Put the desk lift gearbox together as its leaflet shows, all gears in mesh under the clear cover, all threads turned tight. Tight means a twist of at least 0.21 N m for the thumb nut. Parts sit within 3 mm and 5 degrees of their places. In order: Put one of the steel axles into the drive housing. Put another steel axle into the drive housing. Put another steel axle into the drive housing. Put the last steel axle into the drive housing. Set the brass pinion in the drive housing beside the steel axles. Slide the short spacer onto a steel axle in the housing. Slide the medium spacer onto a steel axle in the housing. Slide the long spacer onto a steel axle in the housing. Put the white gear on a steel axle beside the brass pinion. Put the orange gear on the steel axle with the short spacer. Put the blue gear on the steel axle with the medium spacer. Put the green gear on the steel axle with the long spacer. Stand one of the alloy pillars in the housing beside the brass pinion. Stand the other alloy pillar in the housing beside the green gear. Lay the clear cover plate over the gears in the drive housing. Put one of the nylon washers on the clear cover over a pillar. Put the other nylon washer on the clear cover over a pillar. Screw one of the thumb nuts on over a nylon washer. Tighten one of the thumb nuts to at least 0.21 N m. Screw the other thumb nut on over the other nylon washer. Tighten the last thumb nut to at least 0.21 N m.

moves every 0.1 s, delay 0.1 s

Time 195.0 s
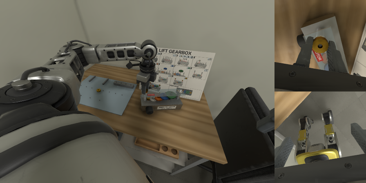C543 R566533255500600500571500429110e612502205 L513581340500600500549500587027e441532338 E545543

L500500500500553500500
L500500500500553500500
L500500500500554500500e499498500
L500500500500554500500
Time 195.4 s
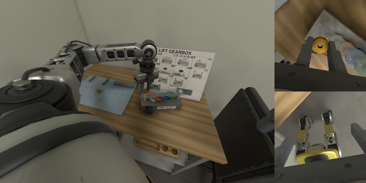C543 R566533255500600500571500429110e612502205 L513581340500600500594500533027e441532338 E545543

L500500500500554500500
L500500500500553500500
L500500500500553500500
L500500500500554500500e499498500
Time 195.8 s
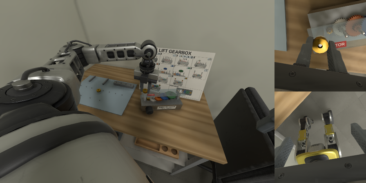C543 R566534255500600500571500429110e612503205 L513581340500600500590500456027e441532338 E545543

L500500500500554500500
L500500500500554500500
L500500500500554500500
L500500500500554500500
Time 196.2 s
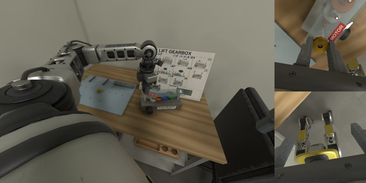C543 R566534255500600500571500429110e612503205 L513582340500600500531500405027e441532338 E545543

L500500500500554500500
L500500500500553500500e499497500
L500500500500553500500
L500500500500554500500
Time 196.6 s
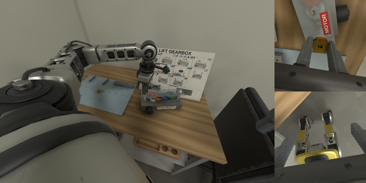C543 R566534255500600500571500429110e612503205 L513582340500600500453500412027e441532338 E545543

L500500500500554500500
L500500500500554500500
L500500500500554500500
L500500500500554500500
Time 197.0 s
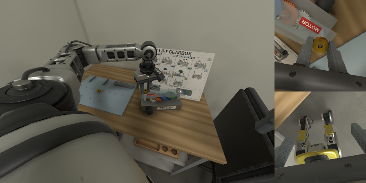C543 R566534255500600500571500429110e612503205 L513582340500600500404500472027e441532338 E545543

L500500500500554500500e499498500
L500500500500553500500
L500500500500553500500
L500500500500554500500
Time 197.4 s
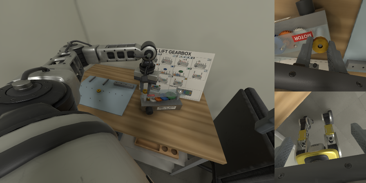C543 R566534255500600500571500429110e612503205 L513582340500600500413500549027e441532338 E545543

L500500500500554500500
L500500500500550500511
L500500500500532500500
hold
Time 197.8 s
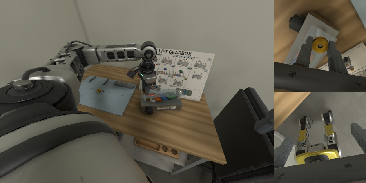C543 R566534255500600500571500429110e612503205 L513582340500600500472500596038e441532338 E545543

hold
L500500500500496500500
L500500500500478500500e501496501
L500500500500458500500
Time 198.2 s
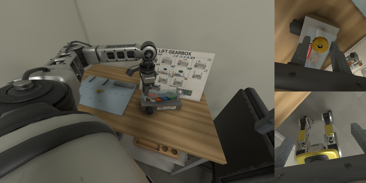C543 R566534255500600500571500429110e612503205 L513582340500600500480500598038e441533338 E545543

L500499501500448500500
L500500500500447500500
L500501500500446500500
L500500500500446500500
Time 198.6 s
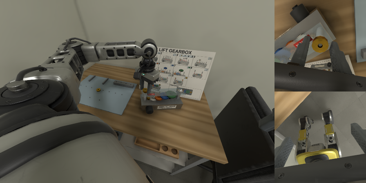C543 R566532255500600500571500429110e612502205 L513581340500600500422500563038e441530338 E545543

L500500500500446500500
L500500500500447500500
L500500500500447500500e500497500
L500500500500446500500
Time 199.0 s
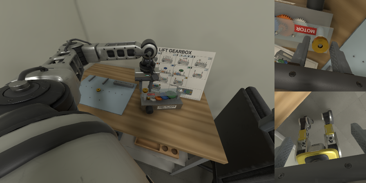C543 R566533255500600500571500429110e612502205 L513581340500600500401500488038e441531338 E545543

L500500500500446500500
L500501500500447500500
L500500500500447500500
L500499500500446500500
